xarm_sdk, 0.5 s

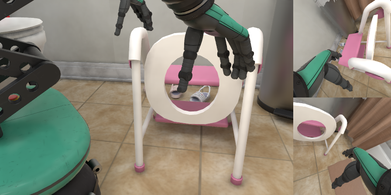R 385 -376 419, 0 0 -100, 100 0 0, 96, tips 15 -12 123, 21 106 124, 4 106 125, -13 107 122, -28 104 102. L 462 18 440, 0 0 -100, -100 0 0, 96, tips 15 12 123, 21 -106 124, 4 -106 125, -13 -107 122, -28 -104 102. Camera 81 -658 583, 47 76 -44, 84 -54 -4
right.set_servo_cartesian([385.0, -375.9, 418.9, -180.0, 0.0, 90.0])
right.set_gripper_position(850)
right.move_thumb(14.9, -12.0, 123.1)
right.move_index(21.1, 105.6, 124.3)
right.move_middle(3.9, 106.3, 125.3)
right.move_ring(-12.6, 106.7, 121.6)
right.move_little(-28.2, 104.3, 102.2)
left.set_servo_cartesian([461.5, 17.8, 440.0, 180.0, 0.0, -90.0])
left.set_gripper_position(850)
left.move_thumb(15.0, 12.0, 123.1)
left.move_index(21.1, -105.6, 124.2)
left.move_middle(4.0, -106.2, 125.3)
left.move_ring(-12.6, -106.9, 121.5)
left.move_little(-28.1, -104.4, 102.2)

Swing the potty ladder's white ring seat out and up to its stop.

right.set_servo_cartesian([399.7, -353.9, 391.9, -180.3, 1.8, 97.3])
right.set_gripper_position(702)
right.move_thumb(15.0, 0.0, 124.4)
right.move_index(21.1, 92.3, 125.7)
right.move_middle(3.9, 93.3, 125.3)
right.move_ring(-12.5, 93.5, 121.7)
right.move_little(-28.2, 95.3, 106.2)
left.set_servo_cartesian([461.5, 25.1, 443.1, 180.0, 0.0, -90.0])
